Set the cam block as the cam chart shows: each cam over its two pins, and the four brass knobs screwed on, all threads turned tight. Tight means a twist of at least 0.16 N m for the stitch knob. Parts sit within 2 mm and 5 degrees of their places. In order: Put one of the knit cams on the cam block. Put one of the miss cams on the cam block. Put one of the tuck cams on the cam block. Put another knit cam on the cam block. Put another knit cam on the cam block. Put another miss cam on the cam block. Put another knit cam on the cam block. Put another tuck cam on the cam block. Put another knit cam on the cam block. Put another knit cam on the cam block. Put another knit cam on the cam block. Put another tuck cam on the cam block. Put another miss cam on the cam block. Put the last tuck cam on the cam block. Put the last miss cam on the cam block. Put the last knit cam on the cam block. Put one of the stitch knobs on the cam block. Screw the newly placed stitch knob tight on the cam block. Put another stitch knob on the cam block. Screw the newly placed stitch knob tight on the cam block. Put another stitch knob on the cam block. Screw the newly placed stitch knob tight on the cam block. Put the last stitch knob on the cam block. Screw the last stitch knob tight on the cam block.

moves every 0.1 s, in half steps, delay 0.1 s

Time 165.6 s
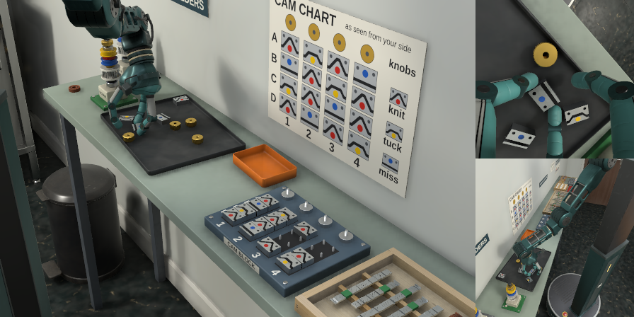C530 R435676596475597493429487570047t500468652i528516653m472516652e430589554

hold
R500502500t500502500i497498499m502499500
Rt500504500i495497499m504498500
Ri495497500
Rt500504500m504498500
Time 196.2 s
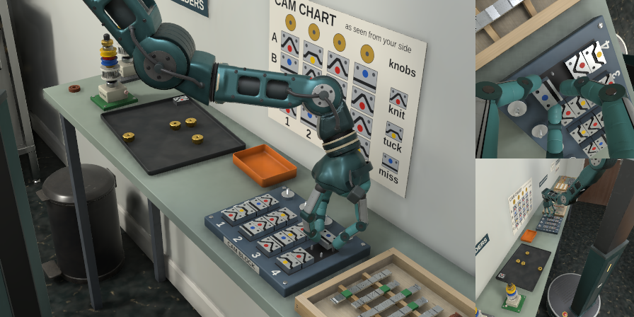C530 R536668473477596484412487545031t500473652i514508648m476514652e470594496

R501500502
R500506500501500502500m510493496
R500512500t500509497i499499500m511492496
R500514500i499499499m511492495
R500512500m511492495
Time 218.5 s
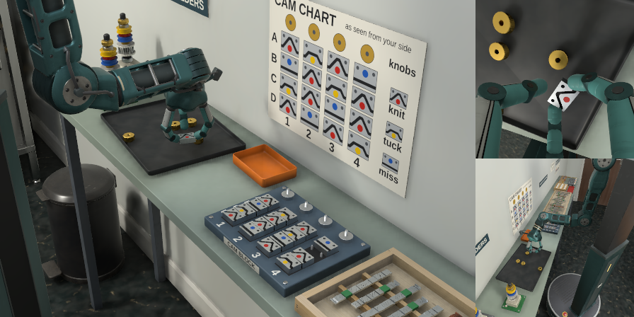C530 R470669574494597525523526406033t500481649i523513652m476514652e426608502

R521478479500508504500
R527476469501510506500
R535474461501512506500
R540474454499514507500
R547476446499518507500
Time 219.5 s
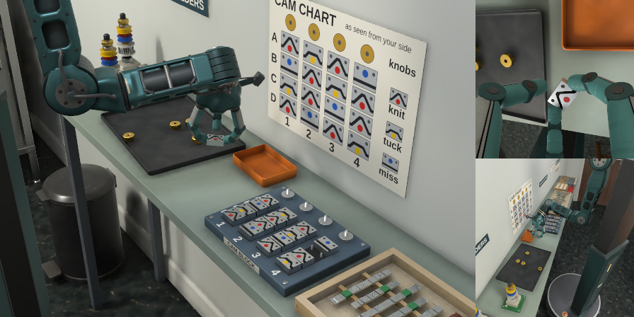C530 R491658548492596528491527404033t500481649i523513652m476514652e430608501

R564494407496532502500
R565496405498534501500
R564498403498534501500
R563500401497534499500
R559502401496534497500
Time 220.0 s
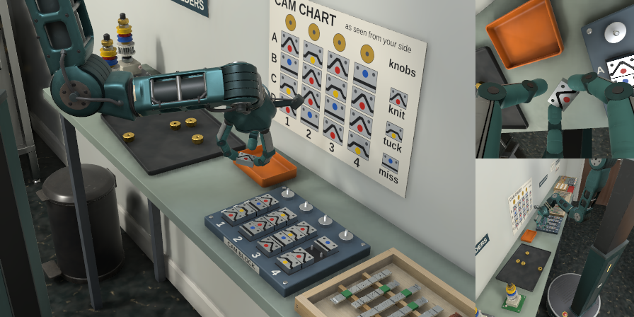C530 R508657523499596529462526411033t500481649i523513652m476514652e437607498

R557504402498534496500
R556506404497532495500
R552508409497530495500
R546512411497530495500
R544514415495528494500
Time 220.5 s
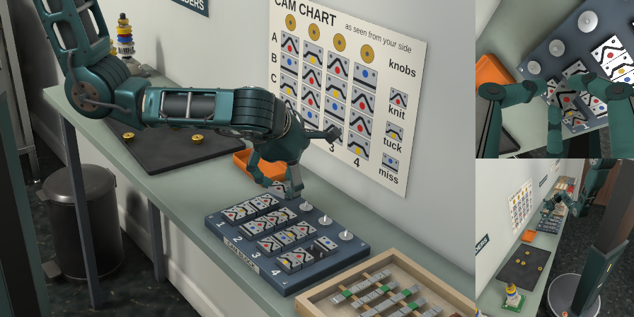C530 R523659497511596526438527426033t500481649i523513652m476514652e445605491

R538518422493526495500
R533522431494524496500
R527524441494522496500
R521524448495520498500
R516522459495514498500
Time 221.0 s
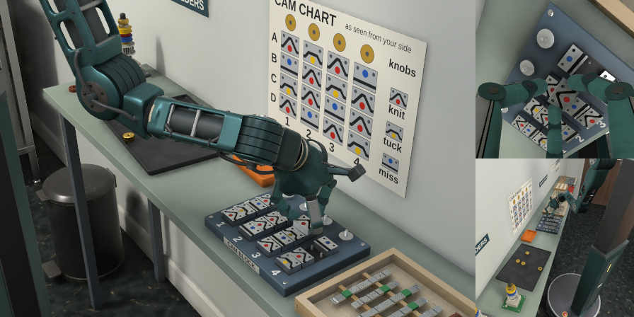C530 R532665478520596518424527441033t500481649i523513652m476514652e450602486

R510516471495510498500
R506508484
hold
R500500500
R499500503500502500500
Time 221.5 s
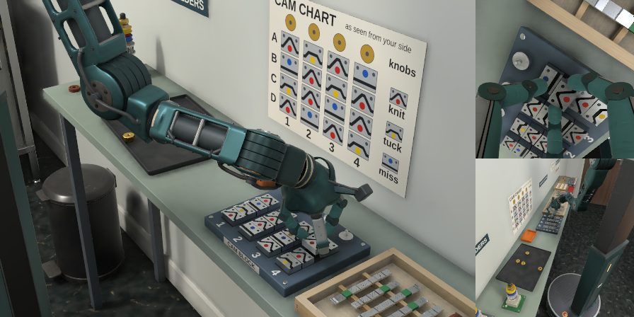C530 R535668472521597515421526445033t500481649i523513652m476514652e451602484

hold
R500500500500500500500
hold
hold
R498506501500502500500
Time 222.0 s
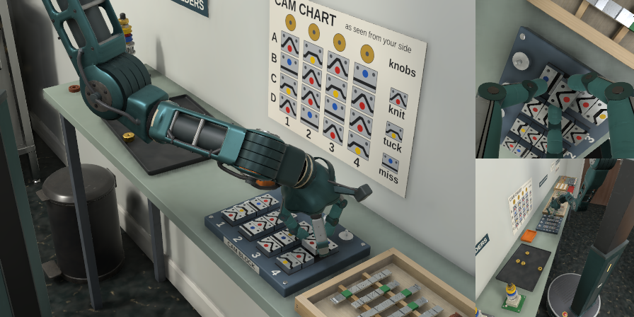C530 R534668472522597515420526445033t500481649i523513652m476514652e451602485

R498512501
R498514501
R500512500
R500512500
R501512502
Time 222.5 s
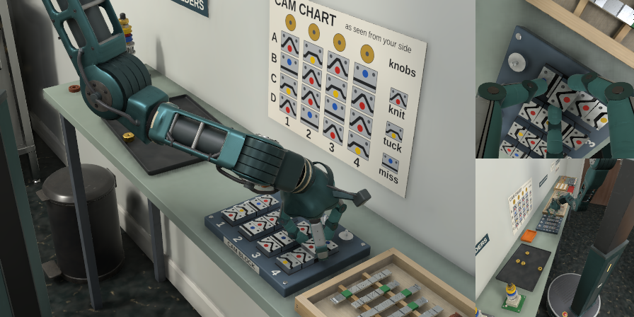C530 R534671472522597514420526446033t500481649i523514652m476514652e452602484

R501508502t500501500
hold
hold
R501496502t500499500
R501490502
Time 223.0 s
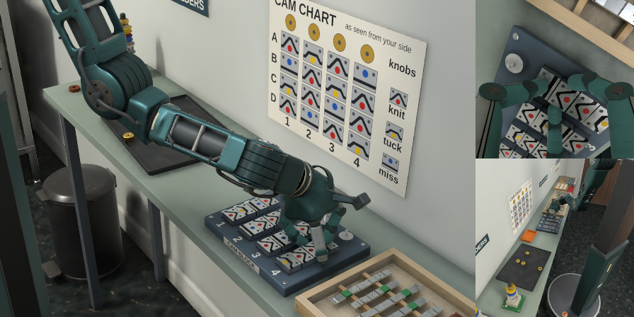C530 R534672472522597515420526446032t500481649i523514652m476514652e452601484

R501486502500502500500i491495496m509495496
R500484500i490494496
R498488501t500501500i489494496m511494496
Rt500502499i488493495
R500500500m512493495
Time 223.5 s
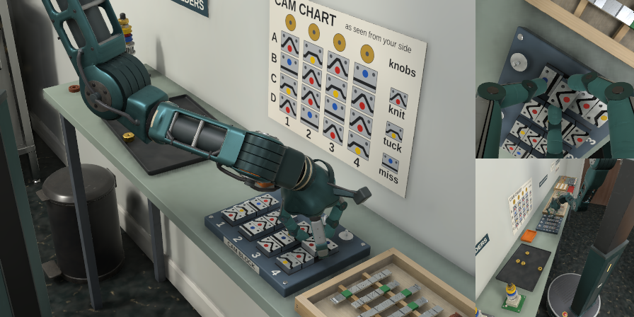C530 R534669472522597514419526447033t500481649i523513652m476514652e451602485

hold
Ri489494495m511493495
hold
Rt500500501
R500502500i489493495
R501508502498500501500m512493495
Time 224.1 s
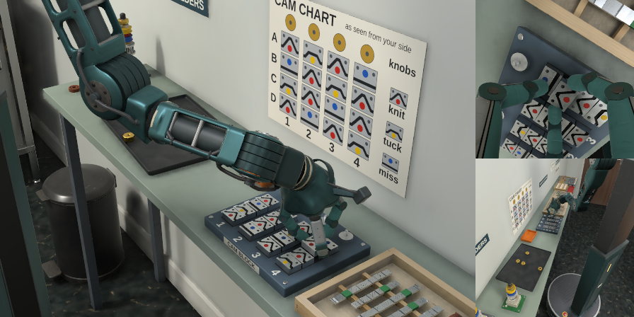C530 R534669472522597514419526447032t500482649i523513652m476514652e451602485

R501512502i489494496m511494496
R501512502t500492503i499500501m502499501
R501516502
R501518502m503498501
R503512501
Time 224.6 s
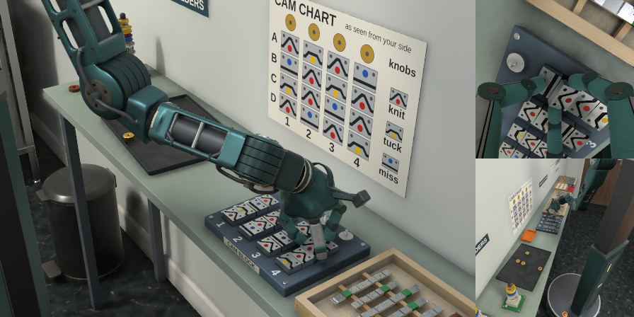C530 R534671472521597514419525447038t500475652i525514653m476514653e452601485

Ri497498500
Rm504498500
Ri496498500
Rm504497500
R501508502
R501502502i495497499m505497499
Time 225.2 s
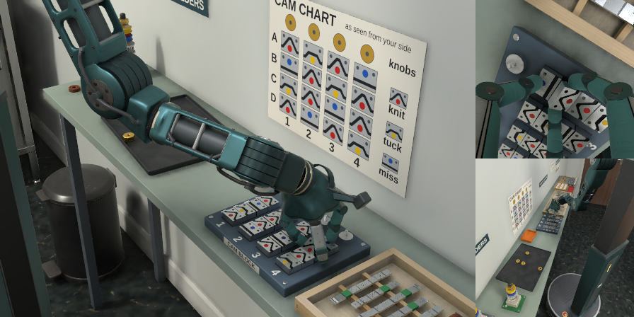C530 R534671472521597513419525447038t500474652i524514653m476514653e452601484

R501496502
R501490502m506497498
R500488500i494497498
R498492501m506496498
Ri493496497
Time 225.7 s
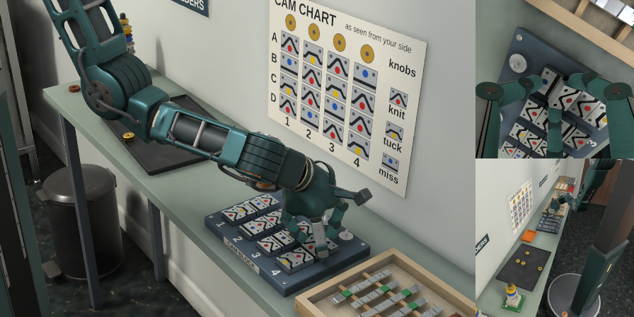C530 R535669473521597514419525447038t500474652i525514654m476514653e451602485

Rm507496497
Ri493496497
Ri493496497
R498496505500496500500i492496497m508496497
R493486517502492499500
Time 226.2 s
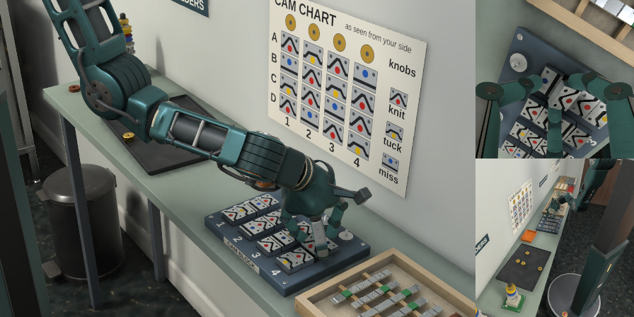C530 R534669473521597514420525445038t500474652i524514653m476514653e451602485

R486478531504490500500i492495496
R481474544504486500500
R475472554504480500500i491495496m509495496
R468474564504476500500
R462476574503474501500
